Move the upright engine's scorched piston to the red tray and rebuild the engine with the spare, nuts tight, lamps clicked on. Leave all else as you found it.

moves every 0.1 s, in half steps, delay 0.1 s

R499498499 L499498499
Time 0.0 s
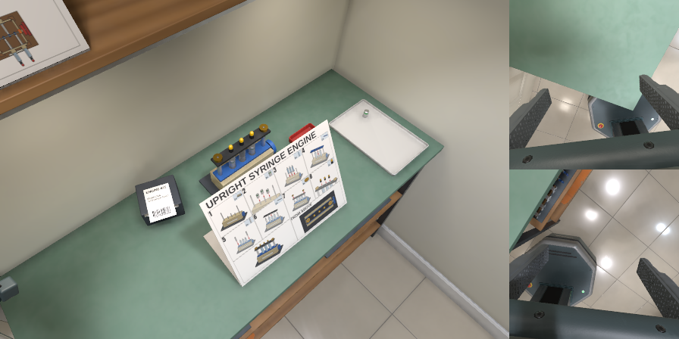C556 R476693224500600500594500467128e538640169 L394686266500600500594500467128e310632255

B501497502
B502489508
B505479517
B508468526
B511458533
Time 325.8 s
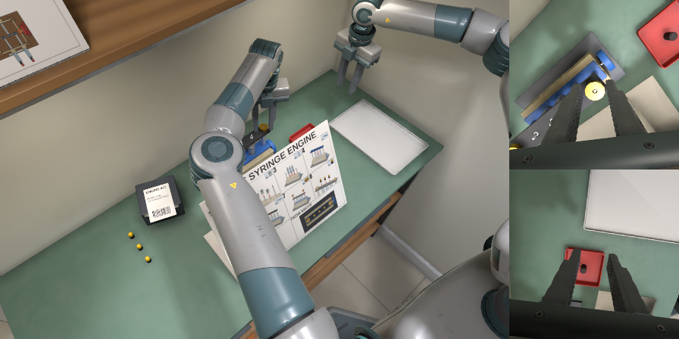C556 R570692457500600500565500424038e641619410 L504703424500600500594500534035e481634342

L500498497500366500500
L500498497500364500500
L500498494500364500500
L500498494500364500500
L499498496501364501500
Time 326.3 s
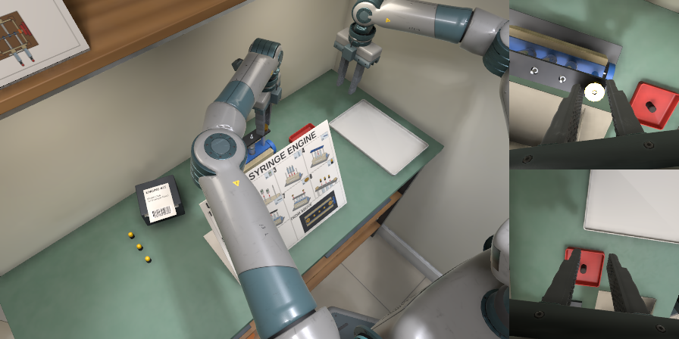C556 R570692457500600500565500424038e641619410 L504703424500600499520501598035e481632342

L500498497501364501500
L500498497503366500500
L500498497501366499500
L499498496501366499500
L499498496500364500500
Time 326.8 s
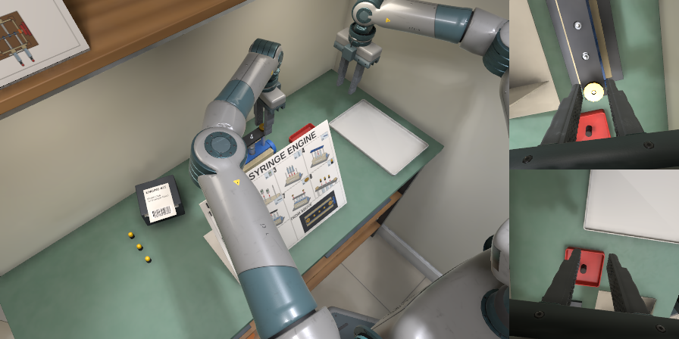C556 R570692457500600500565500424038e641619410 L504703425500600500426500568035e481631342

L500498497500364500500e513492504
L501498496500364500500
L501496496500364500500
L500496494500364500500
L499496496501366501500
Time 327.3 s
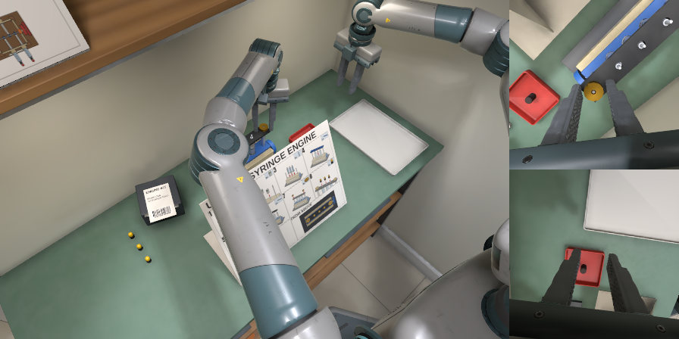C556 R570692457500600500565500424038e641619410 L504703424500600500402500481035e482629342

L499498496501366501500
L500498497500364500500
L500498497500364500500
L500498497500364500500
L499498496500366500500
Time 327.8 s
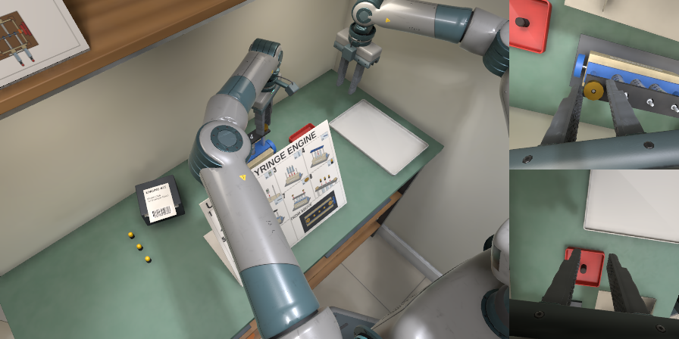C556 R570692457500600500565500424038e641619410 L504703425500600500475500403035e483626342

L499498496500366500500
L499498496500364500500
L500498497501364501500e517488506
L499498496500372500500
L499496496500410500500
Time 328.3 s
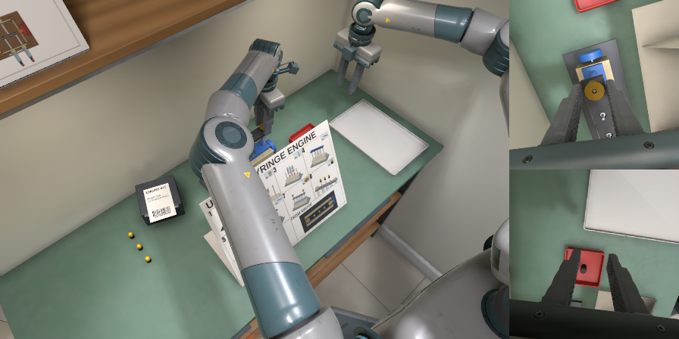C556 R570692457500600500565500424038e641619410 L504703425500600500569500428035e484623342

hold
hold
L501498496500498500465
hold
hold
